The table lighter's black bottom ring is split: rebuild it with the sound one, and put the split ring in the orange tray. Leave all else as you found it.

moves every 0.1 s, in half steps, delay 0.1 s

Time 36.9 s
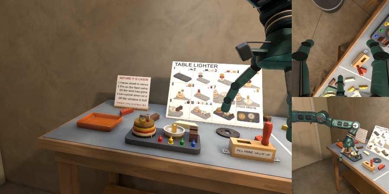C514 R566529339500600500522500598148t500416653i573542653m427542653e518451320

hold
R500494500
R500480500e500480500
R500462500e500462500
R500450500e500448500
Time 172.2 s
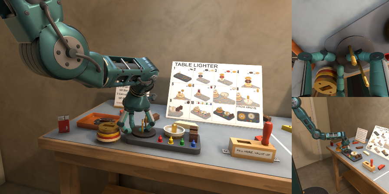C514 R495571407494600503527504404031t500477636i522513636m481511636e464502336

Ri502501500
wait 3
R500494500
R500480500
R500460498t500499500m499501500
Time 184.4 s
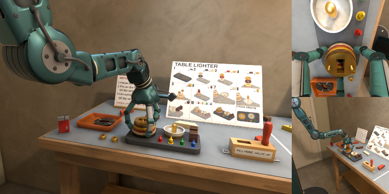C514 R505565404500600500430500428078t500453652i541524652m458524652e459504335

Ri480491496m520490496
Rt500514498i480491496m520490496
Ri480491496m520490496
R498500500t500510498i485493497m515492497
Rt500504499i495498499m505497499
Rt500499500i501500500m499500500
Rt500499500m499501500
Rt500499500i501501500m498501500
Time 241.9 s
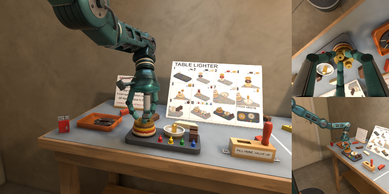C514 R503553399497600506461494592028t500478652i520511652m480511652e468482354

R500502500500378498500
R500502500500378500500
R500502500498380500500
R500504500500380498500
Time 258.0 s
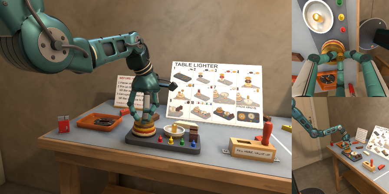C514 R503554399496600497420494440022t500481652i517510652m484509652e459499333

Rt500504498i494497497m507496497
R500500500500508500500t500506497i492496496m509495495
R500500500500548502500t500507497i491495495m510494495
R500498498500590502500
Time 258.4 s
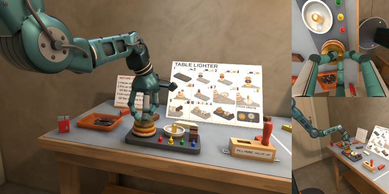C514 R503554399495600497414494450018t500483652i515509651m485508652e459499334

R500498498500616500500t500507497m510494495
R498498500498622500500t500508496i490494495m512493494
R498498500498622500500t500509496i489493494m513492493
R498498500500622500500t500510495
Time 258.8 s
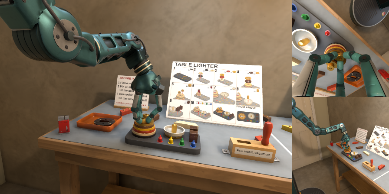C514 R503554399494600501402494520017t500483652i515508651m486508652e460495341

R498498500502622500500
R498498500502622500500
R498498500500622500500
R498498500500622502500
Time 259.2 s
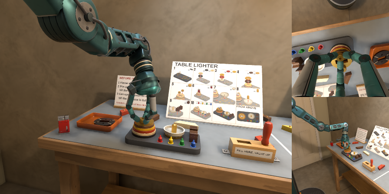C514 R503554399499600507461493592017t500483651i514508651m486508652e467483353

R500498500502622502500
R500498500502622502500
R500496502502622502500
R500496502502622502500
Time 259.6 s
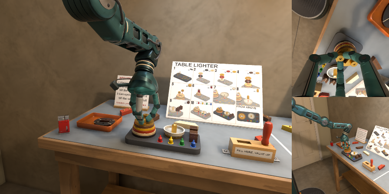C514 R503554398504600507544492589017t500483651i514508651m486508652e476472358

R500498502502622502500
R500498502502622502500
R500498502502622502500
R500498502502622502500
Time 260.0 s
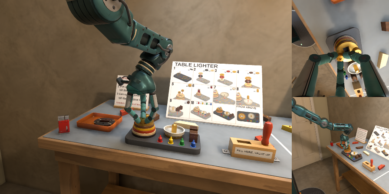C514 R503554399507600502596492526017t500483651i514508651m486508652e478479351

R502498502502622502500
R502498500502622502500
R502498500500622502500i489493494m513491493
R500498500500622502500i489493494
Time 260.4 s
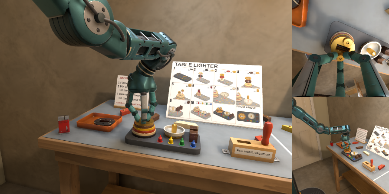C514 R503554399505600496582493443017t500483651i514508651m486508652e473490340

R500498500500622500500i489493494m513491492
R500498500500622498500
R500498500500622498500
R500498500502614498500i489493494m513491493
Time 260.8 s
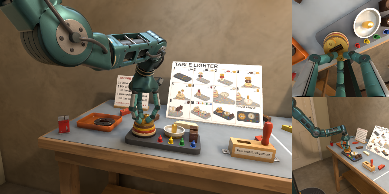C514 R503555399500600493510493401017t500483651i514508651m486508652e465498333

R500496500502574498500i489493494m513491493
Rm513491492
R500498500500504500500m513491492
Ri489493493m513491492
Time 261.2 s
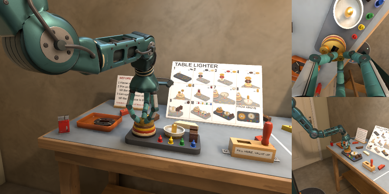C514 R503555399499600494478494403017t500483651i515508651m486508652e462499331

R500496500t500507497i491494495m510493494
Rt500502499i497498499m503498499
R502496500500496500500t500499500i501500500m499500500
R500496500500494500500t500499500i501501500m499501500
R500498500500484500500t500498500i501501500m499501500
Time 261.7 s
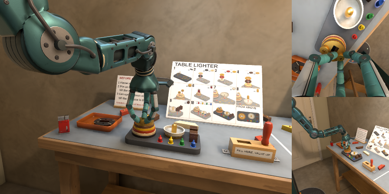C514 R503554399499600494480494402020t500482652i516509652m484509653e462499331

R498498500500448500500t500497500i502501500m499501499
R498498498500408500500t500498500
R500498500500386500500m498501500
R500498500500382500500t500499500i501501500m498501500
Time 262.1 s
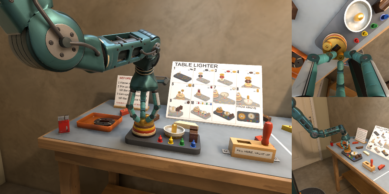C514 R503554399501600494513494401024t500480652i517510652m483510652e465498332

R500498500500382502500t500498500i502501500
R500498500500382502500
R500498500500382500500t500499501
R498500500500382500500
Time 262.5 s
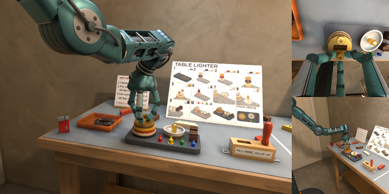C514 R503553399506600497587494452028t500478652i519511652m481511652e474488342

R498500500500380500500m499500500
R500498500500382500500
R500498500500382498500
R500498500498382498500
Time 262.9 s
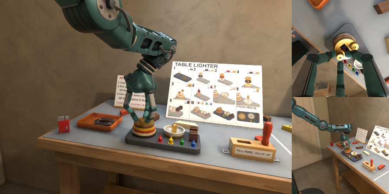C514 R503553399506600503594493532028t500478653i519511652m481511652e478477352

R498500500498380498500
R498498500498382500500
R498500500498380500500
R500500500500382498500
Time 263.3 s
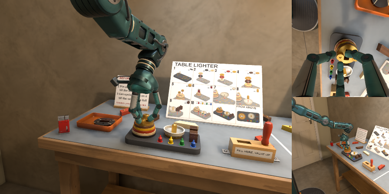C514 R503553398502600506539493592028t500478653i519511652m480511652e475472358

R500502500500382498500
R500502500498382498500
R500502502498380498500
R500504500500380498500
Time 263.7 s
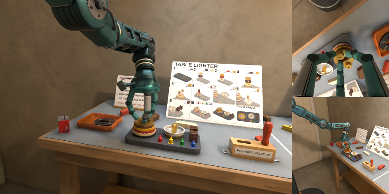C514 R503553399497600506458494591028t500478653i519511652m480511652e466483353

R500504500500382500500
R500504500500390500500
R500502500500428498500
R500502498500470498500
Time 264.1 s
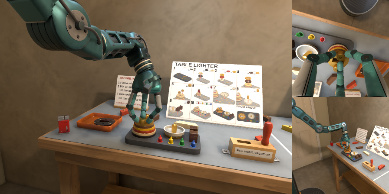C514 R503554399494600502409493541028t500478653i519511652m480511652e462491346

R500500500
hold
Rt500503500i499499501m502499501
Rt500505500i497498501m504498501
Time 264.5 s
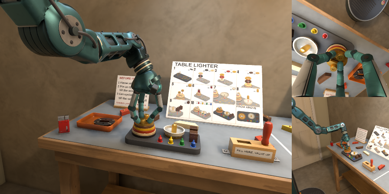C514 R503554399494600502404494529028t500478653i519511652m480511652e461493344

Rt500505500i496498500m504498500
Rt500501499i498499499m502499499
Rt500504498i494497497m506497497
Rt500509496i490494495m511494495
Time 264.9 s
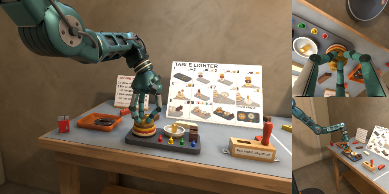C514 R503554399494600502404494529021t500482652i516509652m484509652e461493343

R500500500500508500500t500512495i485492492m515491492
R500500500502546500500
R498500500502590500500
R498500500502616500500i487493493
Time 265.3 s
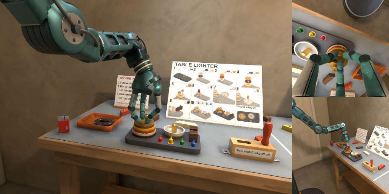C514 R503554399495600505418493557017t500484652i514508651m485508652e462490347

R498500502502620500500
R498500502502620502500
R500498502502620502500
R500498502502618502500
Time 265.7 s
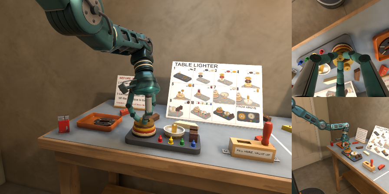C514 R503554398500600508478492597017t500484652i514508651m485508652e468482353

R500498502502618502500
R500498502503620505500
R500498502503622505500
R500498502503622505500
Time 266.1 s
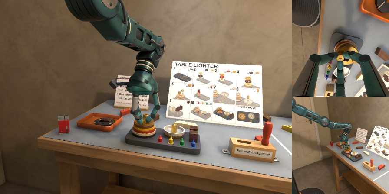C514 R503554398505600507557491582017t500484652i514508651m485508652e475474357

R502498502502620502500
R502498502502618502500
R502500502501620504500
R502500502501620504500
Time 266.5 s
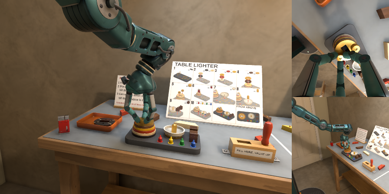C514 R503554399507600501600493501017t500484652i514508651m485508652e477483347

R502500502500620502500
R502500502500620502500
R502498500500620500500
R502498500500620500500
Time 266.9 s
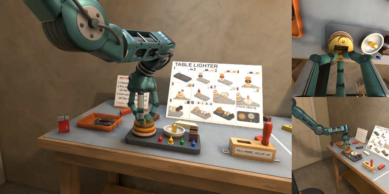C514 R503554399504600495567494426017t500484652i514508651m485508652e471493338

R502500500500620500500
R500500500502620500500
R500498500502612498500
R500498500500572498500
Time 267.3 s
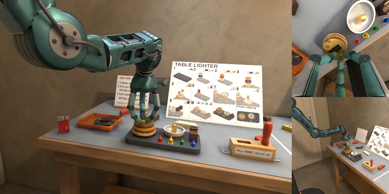C514 R503554399499600494500494400016t500484652i514508651m485508652e465498333

R500498500500530500500
R500498500500506500500
hold
Rt500508496i490495495m511494494
Rt500503499i497498499m504498499
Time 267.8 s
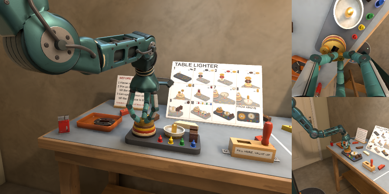C514 R503554399499600494478494403017t500484652i515508651m485509652e462499331

Rt500499500i501500500m499500500
hold
Rt500498499i501501499m499501499
Rt500498500i502501500m498501500
Rt500497500i502501500m498501500
hold
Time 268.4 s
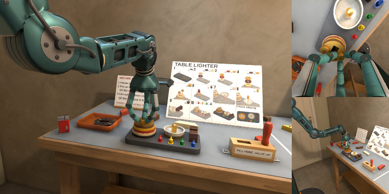C514 R503554399499600494478494403024t500480652i517510652m482510652e462499331

Rt500497500i502501500
Rm499501500
Rt500498501i501501501
R500492500
R500482500
R500476500
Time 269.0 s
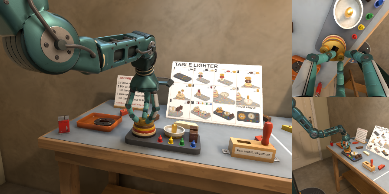C514 R503554399498600494478494403028t500477653i519511652m481511652e462499331

R500480500
R500488500
hold
hold
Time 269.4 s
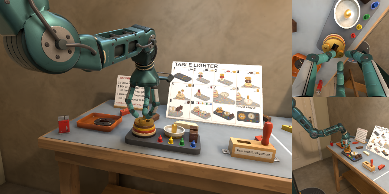C514 R503550399499600494478494403029t500477653i519511653m481511652e462499332

hold
Rt500497501i503502501m497502501
Rt500482505i516509505m484509505
Rt500464505i535520505m466520505
Rt500448500i545526500m455526500
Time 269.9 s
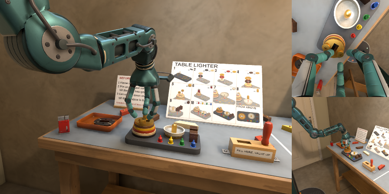C514 R503550399499600494478494403063t500460657i535520658m465520657e462499332

Rt500458496i538522495m462522495
Rt500473494
Rt500489496
hold
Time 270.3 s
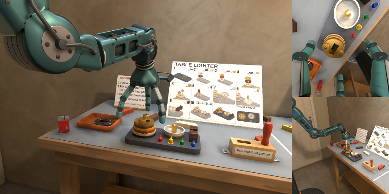C514 R503550399498600494478494403148t500416653i572541653m429541653e462499332

hold
Rt500501500
R502492500499494496500t500512500i496498500m505497500
R506478499496486489500t500514500i491495500m510494500
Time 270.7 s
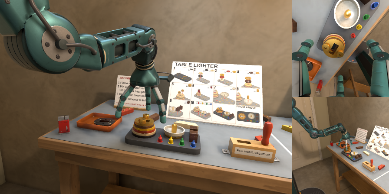C514 R503549399499600494479494402148t500418653i571541653m429541653e462499332

R512470500489470478500t500511500i491495500m510494500
R518474501483450465500t500507500i491495500m509495500
R521480507480436459500t500505500i491495499m510494500
R524484514479430454500t500505500i491495500m510494500
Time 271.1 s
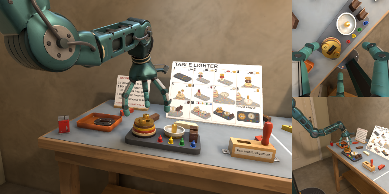C514 R507544399524596488508485401119t500432653i559534653m442534653e461499334

R523482522479430454500t500505500i491495500m510494500
R520480527479428454500t500506500i490494500m510494500
R513476534478428456500t500507500i491495500m510494500
R506476541478426456500t500508500i490494500m510494500
